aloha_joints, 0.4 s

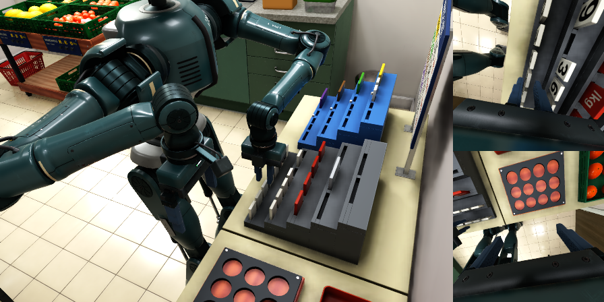R joints 137 89 -123 132 -80 100 -136, 299 -348 283, 0 0 -100, 0 -100 0, 110. L joints 76 6 -101 104 -107 81 10, 313 -51 85, 0 0 -100, 100 -1 0, 22. Torso joints 470. Base. Camera 589 -691 756, -41 66 -63, 89 45 -10
[1.321, 0.109, -1.770, 1.820, -1.868, 1.417, 0.182, 0.20, 2.399, 1.551, -2.145, 2.307, -1.388, 1.748, -2.374, 1.00, 0.470, 0.000, 0.000, 0.000]

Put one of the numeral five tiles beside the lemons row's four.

[1.265, 0.097, -1.821, 1.766, -1.931, 1.362, 0.167, 0.20, 2.399, 1.552, -2.145, 2.307, -1.388, 1.748, -2.375, 1.00, 0.470, 0.000, 0.000, 0.000]
